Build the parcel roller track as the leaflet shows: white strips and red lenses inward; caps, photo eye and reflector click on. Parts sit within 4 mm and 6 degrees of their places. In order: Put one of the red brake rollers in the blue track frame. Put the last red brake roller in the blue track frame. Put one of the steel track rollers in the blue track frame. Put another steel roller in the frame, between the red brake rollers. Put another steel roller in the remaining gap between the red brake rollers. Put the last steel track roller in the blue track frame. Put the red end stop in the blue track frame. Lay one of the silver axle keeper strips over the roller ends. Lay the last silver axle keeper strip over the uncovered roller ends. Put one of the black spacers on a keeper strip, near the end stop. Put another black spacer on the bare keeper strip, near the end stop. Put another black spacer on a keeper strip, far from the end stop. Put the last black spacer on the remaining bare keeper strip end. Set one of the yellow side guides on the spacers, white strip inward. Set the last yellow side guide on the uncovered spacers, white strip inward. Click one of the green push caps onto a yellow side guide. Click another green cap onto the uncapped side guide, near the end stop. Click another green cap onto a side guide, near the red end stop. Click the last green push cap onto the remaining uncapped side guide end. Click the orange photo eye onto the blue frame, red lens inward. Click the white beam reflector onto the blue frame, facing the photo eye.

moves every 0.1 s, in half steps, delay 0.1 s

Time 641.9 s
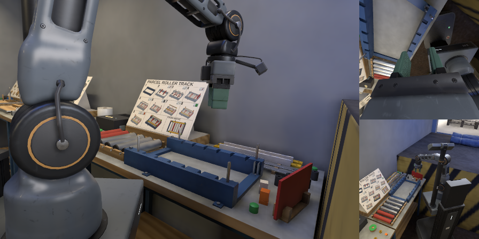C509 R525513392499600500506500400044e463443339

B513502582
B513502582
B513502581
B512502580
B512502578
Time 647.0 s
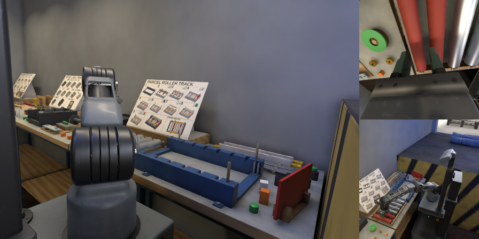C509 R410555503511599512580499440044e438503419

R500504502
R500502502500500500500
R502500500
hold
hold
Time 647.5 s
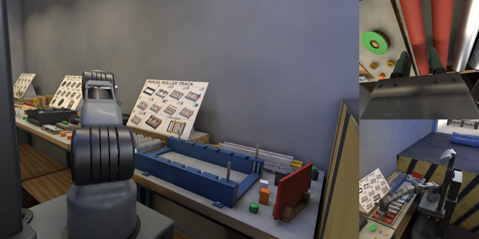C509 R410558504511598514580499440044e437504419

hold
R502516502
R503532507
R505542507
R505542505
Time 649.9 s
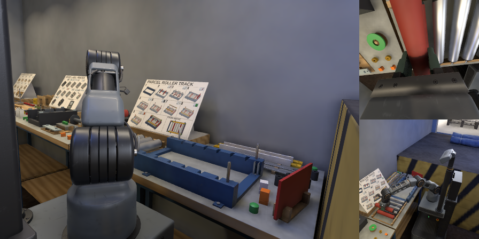C509 R423541497511598514580500440037e445486410

R608488421
R608496421
R611498419
R611498419
R610498421
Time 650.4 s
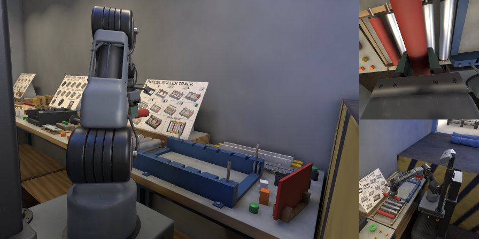C509 R452538475510598514580500441037e460465387

R610498421
R610498421
R610498421
R610498421
R611500419
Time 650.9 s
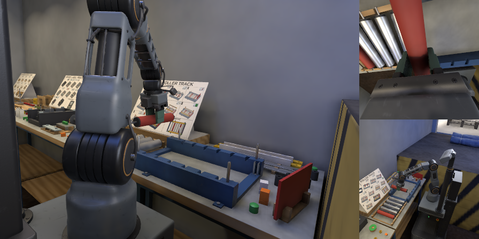C509 R482537453510598514580501441037e467459367

R611500419
R608498421
R610500421
R610508421
R608520423
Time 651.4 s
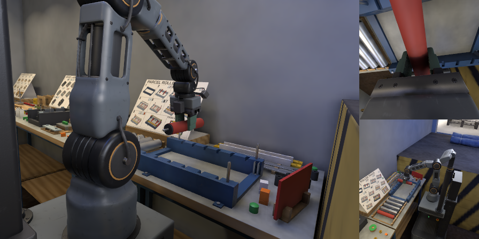C509 R512538431509599514580501441037e467457356

R597540431
R583558441
R556566460
R529564478
R511550492
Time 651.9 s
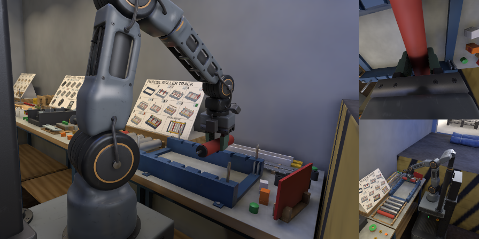C509 R535550414509599514580501440037e474458360

R504532499
R502512500
R500502500
hold
hold
R500504502
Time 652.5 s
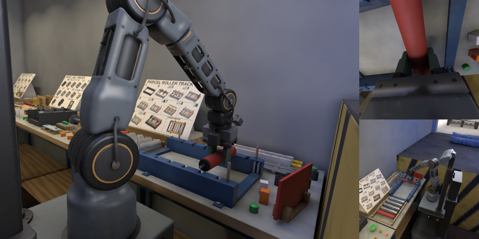C509 R536558413510599514580500440037e478459363

R498510502
R498512502
R500510500
R500510500
R500512500
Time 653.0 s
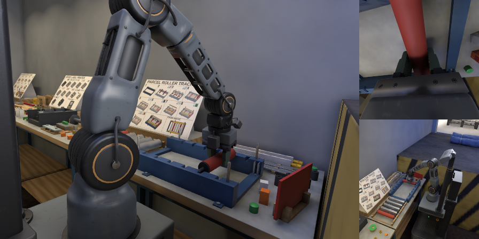C509 R536561414510599514580500440037e479459364

R500512500
R500512498
hold
R500500500
hold
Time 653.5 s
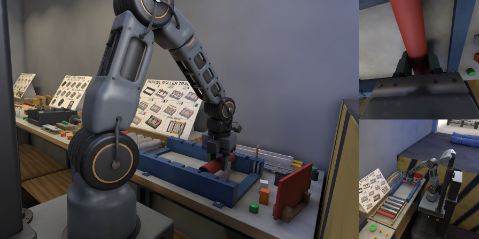C509 R536564413510599514580500440037e481460366

hold
R500502500500500500510
R500502500498500500507
hold
hold
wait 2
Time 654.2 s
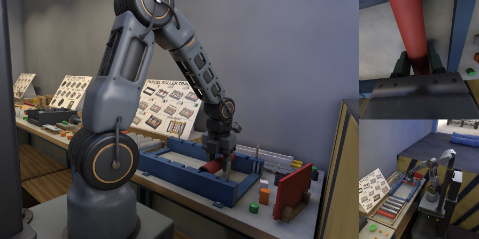C509 R536564413510599513580500440044e481460366

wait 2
R500476500
R496448501
R482428510
R466422523
R437440546498500502500
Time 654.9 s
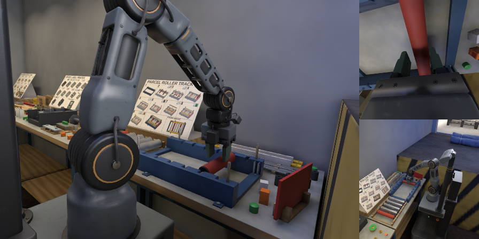C509 R535554414510599513580500440044e476459362

R410464566497500504500
R396486576497500504500
R392500577495500503500
R392508577495500503500
R392510579497500506500
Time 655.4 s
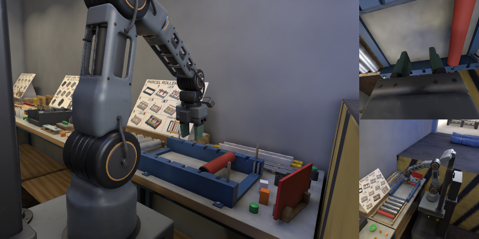C509 R511545431509599510580499440044e469458361

R392512579497500506500
R392512577497500506500
R390512579497500506500
R390512579497500506500
R392512577495498505500
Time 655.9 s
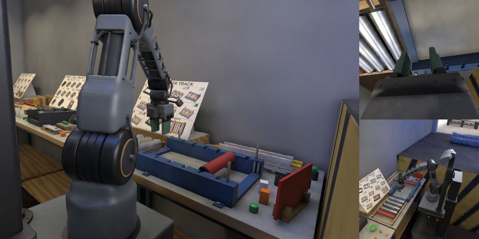C509 R482547453506600507580499440044e468460374

R392512577
R392512579497500504500
R390512579495500505500
R392514577
R394514578497500504500
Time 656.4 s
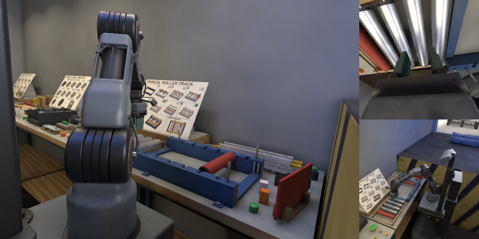C509 R452550474503600502580499440044e460470395

R396516574
R405520569499500504500
R421522557499500504500
R441526544
R466528525
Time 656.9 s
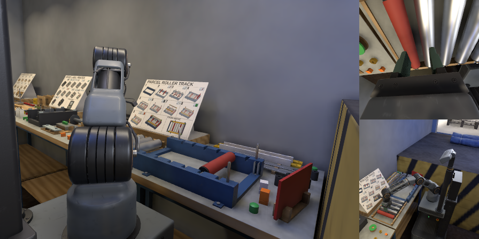C509 R428553492501600500580499440044e448489413

R489524508
R498514502
hold
hold
hold
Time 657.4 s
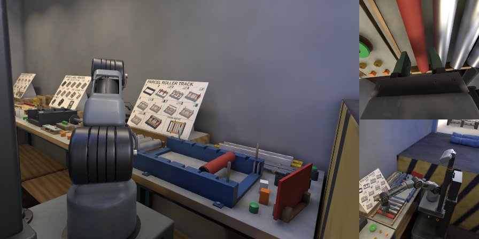C509 R422558497500600500580500440044e446495417

R500514500498500500500
R500530502
R500538502
R502538500
R502534498
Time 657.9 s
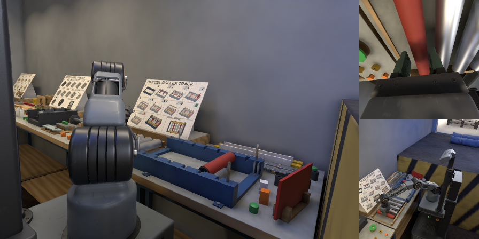C509 R422564497500600499580499440044e446497418

R500524500500500500460
R500514500500500500460
R500506500500500500460
hold
R500500500500500500462
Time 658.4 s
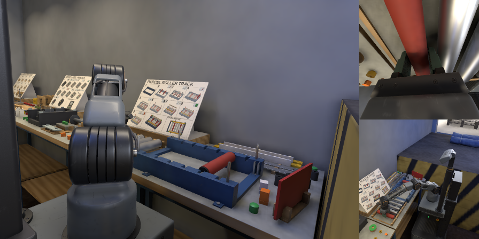C509 R422570497500600499580499440038e445498419

hold
hold
R500478500
R500450500
R505422497
R514406490
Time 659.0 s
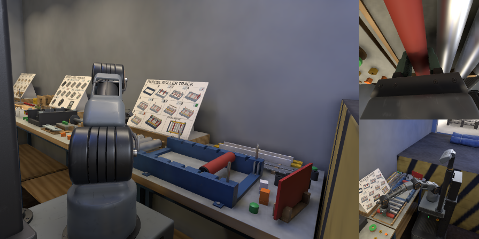C509 R422565497501600499580499440037e446497418

R538396473
R563400454
R586424438
R601452428
R610476421
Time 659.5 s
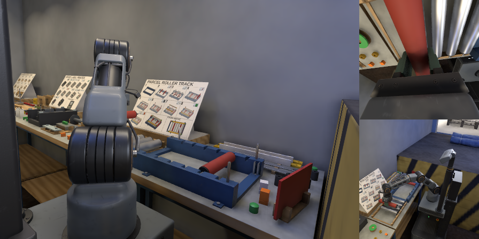C509 R435541488500600499580500440037e453479406

R613488419
R611496419
R613498419500500500500
R613500419
R613500417
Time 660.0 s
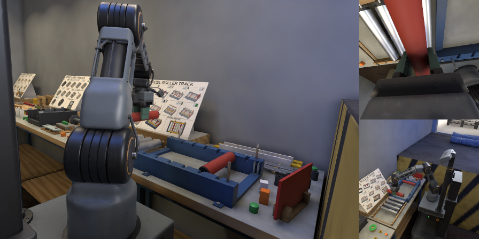C509 R462537468500600499580500440037e465464385

R613508419
R610518421
R601538428
R586556438
R559568458
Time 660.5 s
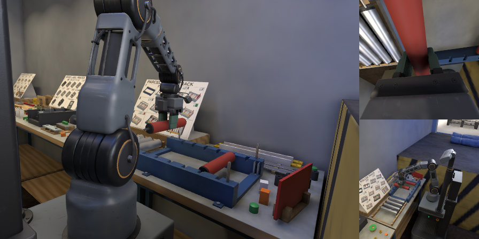C509 R494542444499600500580501440037e471459370

R531568478
R513552492
R505532497
R500514498
hold
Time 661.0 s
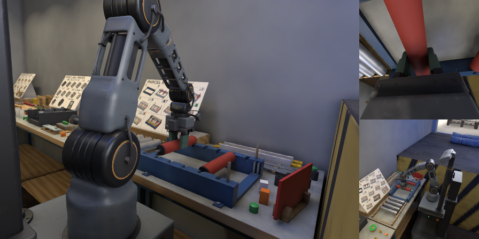C509 R503557438500600499580500440037e474461374

hold
hold
R500502500
R500508502
R500512500
R500510500
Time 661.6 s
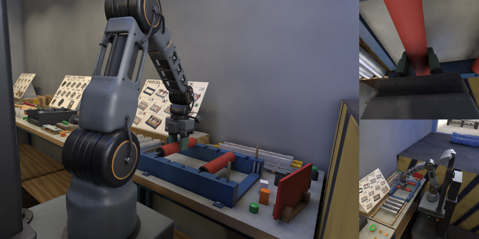C509 R503559438500600500580500440037e475461375

R500510500
R500510500
R500512500
R500510500
R500506500
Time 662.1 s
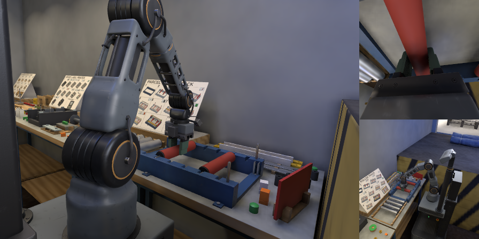C509 R503562438500600499580500440037e476462377

hold
hold
R500502500500500500510
R500502500500500500507
hold
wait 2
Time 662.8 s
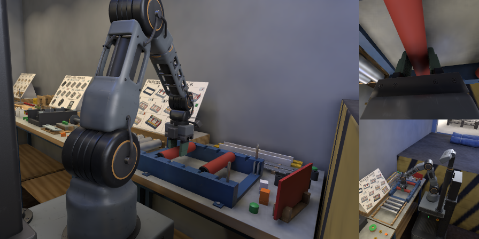C509 R503564438500600499580500440043e476462377

hold
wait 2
R500474500
R495450503
R475438517
R451442533500500500500
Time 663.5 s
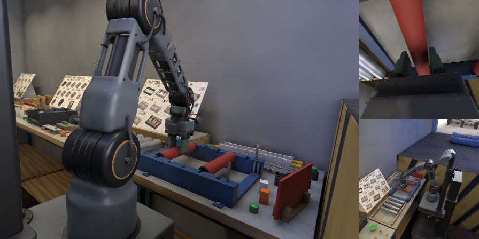C509 R502558438500600500580500440044e475461375

R424460554
R403482569
R394498578
R392504577
R394508576
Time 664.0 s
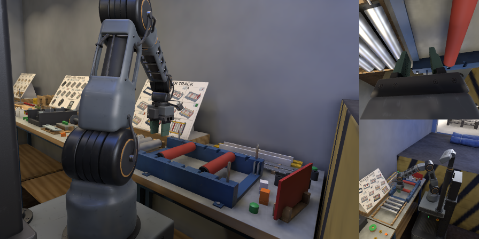C509 R484549452500600499580499440044e469462379

R392510575
R392510577
R394510576
R401514573
R407516568
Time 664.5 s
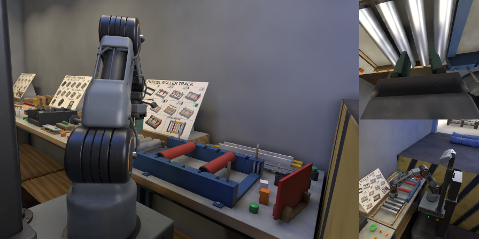C509 R452551475501600499580499440044e460471397

R423520556
R441524542
R468524524
R488522510
R497514504
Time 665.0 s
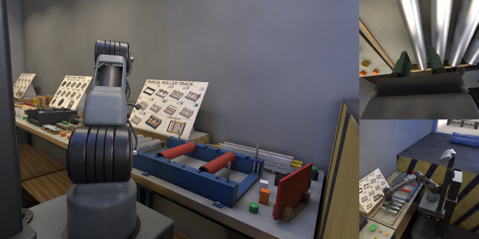C509 R433557488500600499580499440044e452483409

hold
hold
hold
R502514498
R502530498
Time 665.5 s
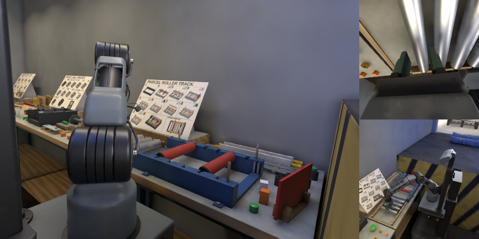C509 R433559489500600500580500440044e452484410

R502538500
R500540500
R500532500
R500524500500500500460
R500514500500500500460
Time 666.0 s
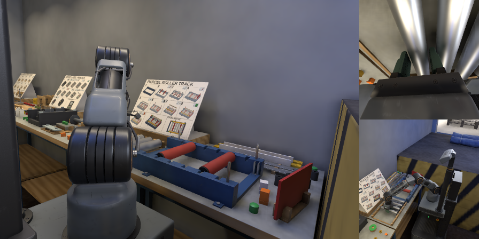C509 R433568488500600499580500440044e451486412

R500508500500500500460
hold
R500500500500500500461
hold
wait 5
R500476500
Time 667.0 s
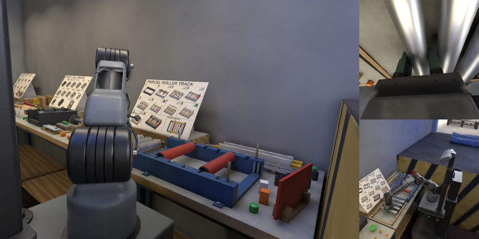C509 R433570488500600499580499440037e451487413

R502452498
R505426497
R511410492
R534400477
R559402456
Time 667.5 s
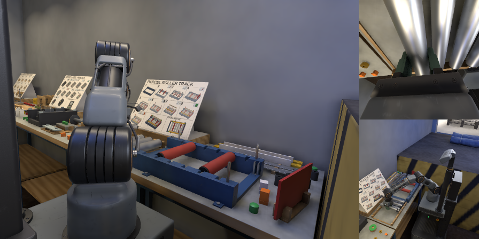C509 R434555488500600499580500440037e452482409

R583424439
R599450429
R606474422
R608488421
R610496421
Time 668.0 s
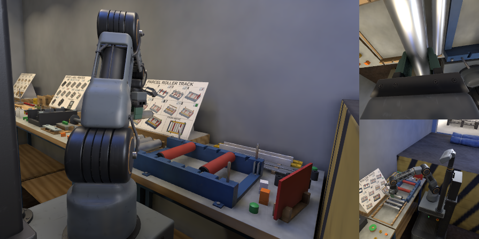C509 R457538471500600500580500440037e463466390

R610500421
R611500419
R611500419
R613500419
R613500419
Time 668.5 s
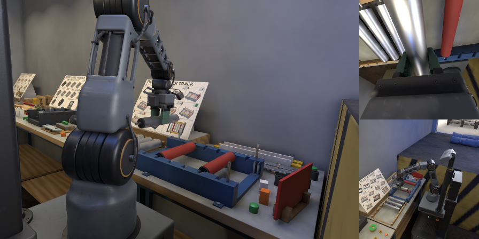C509 R487538449499600500580500440037e469460371

R611498419
R611500419
R613500419
R613502419
R610508421
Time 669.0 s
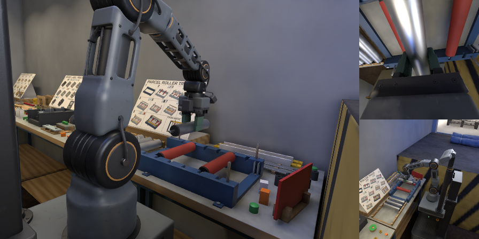C509 R517538427499600500580501440037e472458362

R608520423500500498500
R597540429
R581558439
R556568460
R531568478
